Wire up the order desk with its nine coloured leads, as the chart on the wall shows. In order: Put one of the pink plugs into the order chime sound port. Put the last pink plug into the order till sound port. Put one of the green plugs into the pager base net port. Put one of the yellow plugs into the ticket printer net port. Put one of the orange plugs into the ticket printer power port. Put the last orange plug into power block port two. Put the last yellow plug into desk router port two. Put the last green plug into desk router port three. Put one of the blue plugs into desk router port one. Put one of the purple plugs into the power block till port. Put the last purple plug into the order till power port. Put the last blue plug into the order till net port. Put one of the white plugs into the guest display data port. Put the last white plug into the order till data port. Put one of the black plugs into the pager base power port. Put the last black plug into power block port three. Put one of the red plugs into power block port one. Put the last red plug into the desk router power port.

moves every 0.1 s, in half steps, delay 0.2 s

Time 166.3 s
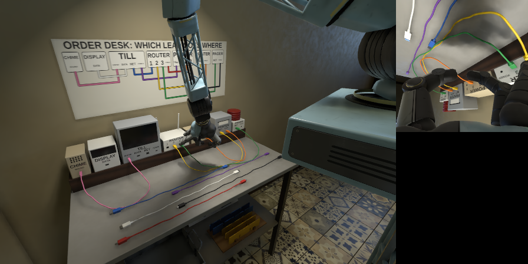C524 R507608458514588545408494539019t500478658i530625657m500520660r470625657e490442378

R537506496500536500500
R540510495500536500500
R538512494501536498500
R540516495501536498500
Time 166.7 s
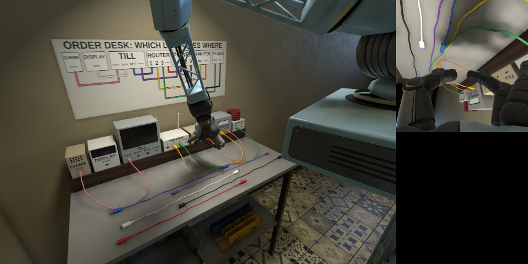C524 R515609457525588540422494562019t500478658i530625657m500520660r470625657e482451368

R541522496500534500500e473568475
R543536497500530500500e480560495
R540546495500522500500
R525548496500512500500
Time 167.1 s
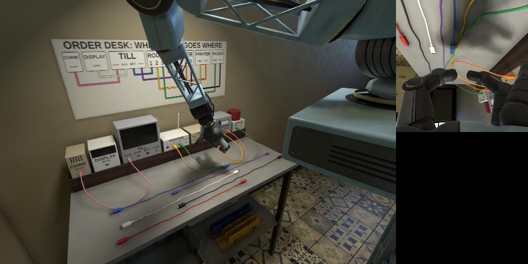C524 R524613456534588532440494580019t500478658i530625657m500520660r470625657e476464361

R513540498
R504524498
R503508499
hold
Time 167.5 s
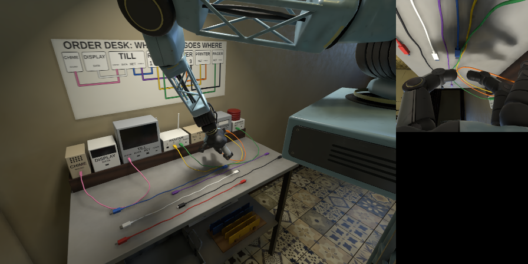C524 R529622455537588530447494585019t500478658i530625657m500520660r470625657e475473365

hold
R500514496
R501530491501500498500
R501540491
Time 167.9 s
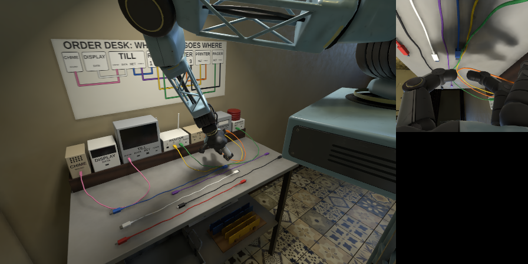C524 R529623455537588530447494584019t500478658i530625657m500520660r470625657e475473366

R501540491501500498500
R501542494
R500542496
R499538497e496534502
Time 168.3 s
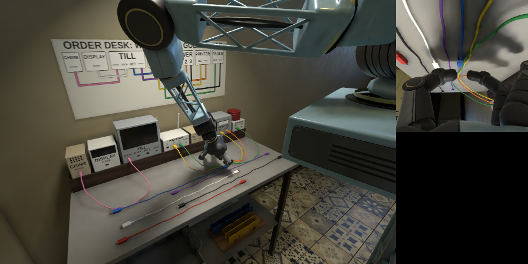C524 R529631453538587530447494585019t500478658i530625657m500520660r470625657e473480365

R500530500e498528503
R501520498e500516507
R500514500e500508507
Re501502505
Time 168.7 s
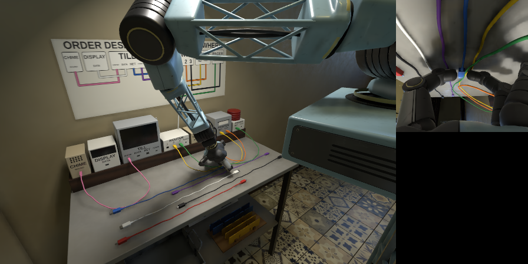C524 R529639453539587530447494585019t500478658i530625657m500520660r470625657e473487366

hold
Rm500500501
hold
Rt500500501
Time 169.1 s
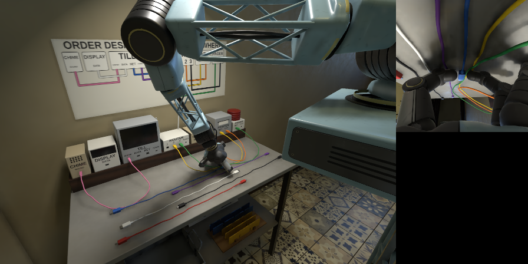C524 R529640453538587530447494585018t500478657i530625656m500520659r470625657e473488367

Rm500501501
R500504500
hold
Rt500499501i500499501
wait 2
R500502500500502500500t500502501m500499501
R499500502500504500500t500505500m500495500
hold
R502502501t500505500m500495500
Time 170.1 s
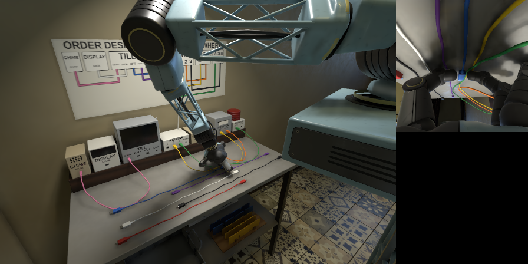C524 R529640453538587530447494585018t500478658i530625657m500520660r470625657e473488367

Rt500499500m500499500
Rt500505497i500497503m500490495r500498502
Rt500512493i500493506m500479488r500494505
Rt500517490m500473482r500492507
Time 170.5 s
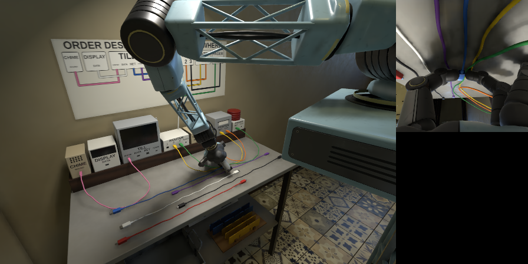C524 R529639453538587530448494585011t500482658i530625657m500516660r470625657e473488366

Rt500517490i500492507m500474483r500492506
Rm500474483r500492506
Rt500518489i500492506r500492506
Ri500490508m500473482r500492505
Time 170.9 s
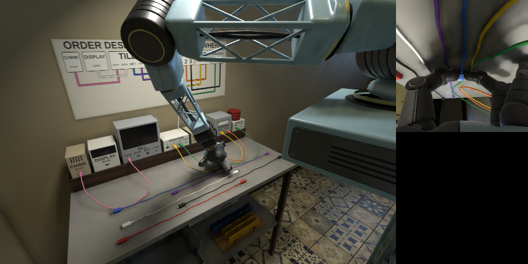C524 R529639453538587530448493585008t500483658i530623659m500514659r470618663e473488367

Rr500492505
Ri500492506r500492505
Ri500505495r500509494
Ri500509491r500516489
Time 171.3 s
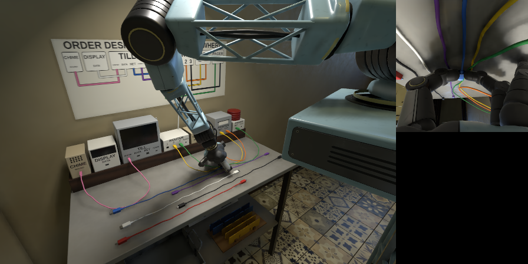C524 R529639453538587530448493585008t500483658i530621660m500514659r470608670e473488367

Ri500510490
Ri500503497r500511491
Ri500497503r500507493
Ri500495505
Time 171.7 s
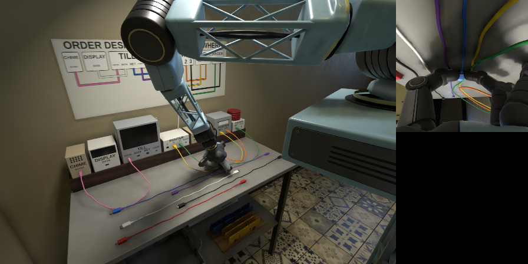C524 R529639453538587530448493585008t500483658i530628654m500514659r470619662e473488367

hold
hold
hold
hold
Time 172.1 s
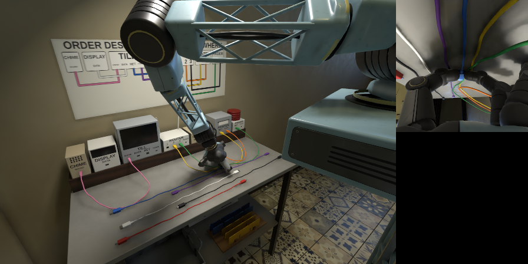C524 R529639453539587530448494585008t500483658i530625657m500514659r470626656e473489366

R510482487
R517458475
R520430465
R521414464501498498500
R513406473499486497500e513406469
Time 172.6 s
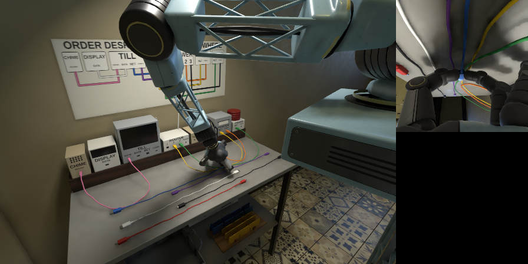C524 R530635450538587530448494585008t500483658i530624657m500514660r470626655e473483366

R501406487497472498500e523396483
R482420495497464498500
R467440497498462496500
R455458495498462496500
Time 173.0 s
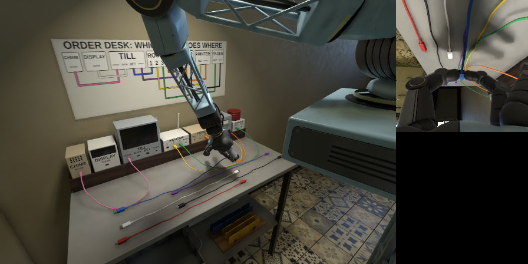C524 R532616445535587533439494579008t500483658i530624657m500514660r470626655e477461363

R447472493498462496500
R447480495499462497500
R446486497498462499500
R445490496498462499500
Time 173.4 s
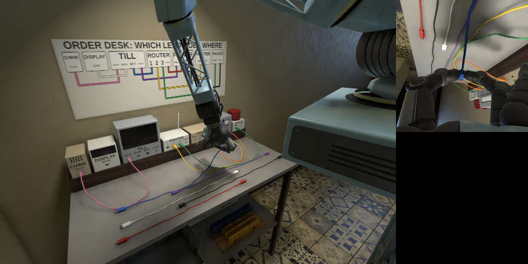C524 R523606444526588541419497559008t500483658i530624657m500514660r470626655e484444364

R446492497498462499500
R447494495498462499500
R449496496498462499500
R448498498498462499500
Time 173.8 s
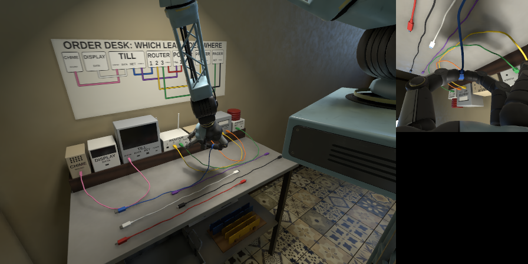C524 R512604443515588545406499534008t500483658i530624657m500514660r470626655e489436368

R448500498498462499500
R446502497500462500500
R447502500501462498500
R445504503499462497500
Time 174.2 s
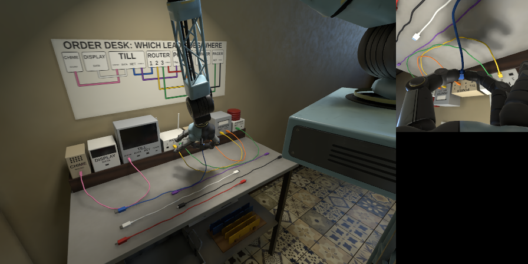C524 R500603442504588547400501506008t500483658i530624657m500514660r470626655e493433373

R442508504498462499500
R439512509500462500500
R439516514500462500500e513512546
R433524520500462500500e511520553
